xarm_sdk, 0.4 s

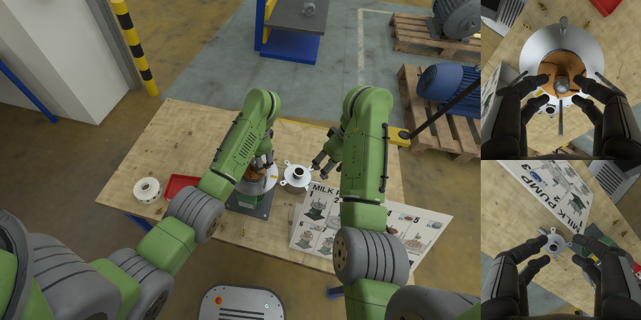R 498 -229 1064, 0 0 -100, -56 83 0, 36, tips 18 -26 147, 18 26 147, -18 26 147, -18 -26 146. L 541 -7 1005, 0 0 -100, 83 56 0, 36, tips 19 26 147, 18 -26 147, -18 -26 147, -18 26 147. Base. Head 6 56. Camera 105 6 1654, 56 5 -83, 10 -100 0
right.set_servo_cartesian([498.3, -228.9, 1064.4, 179.8, 0.0, -145.7])
right.set_gripper_position(243)
right.move_thumb(18.3, -26.4, 146.6)
right.move_index(18.4, 25.8, 146.6)
right.move_middle(-18.4, 25.7, 146.5)
right.move_ring(-18.4, -25.9, 146.3)
left.set_servo_cartesian([540.9, -6.6, 1004.8, -179.7, -0.1, 124.0])
left.set_gripper_position(244)
left.move_thumb(18.8, 26.3, 146.6)
left.move_index(18.4, -26.0, 146.7)
left.move_middle(-18.4, -26.3, 146.9)
left.move_ring(-18.4, 26.2, 146.8)
base.move(0.0, 0.0, 0.0)
head.move(5.5, 55.8)

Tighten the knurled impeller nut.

right.set_servo_cartesian([497.8, -228.9, 1064.6, 179.8, 0.0, -145.7])
right.set_gripper_position(245)
right.move_thumb(18.3, -26.6, 146.6)
right.move_middle(-18.4, 25.8, 146.5)
right.move_ring(-18.4, -25.2, 145.9)
left.set_servo_cartesian([547.9, 0.9, 1005.7, -179.8, -0.1, 179.3])
left.set_gripper_position(245)
left.move_thumb(18.8, 26.4, 146.6)
left.move_index(18.4, -25.9, 146.7)
left.move_middle(-18.4, -26.7, 146.9)
left.move_ring(-18.4, 26.3, 146.9)
base.move(-0.1, 0.0, 0.0)
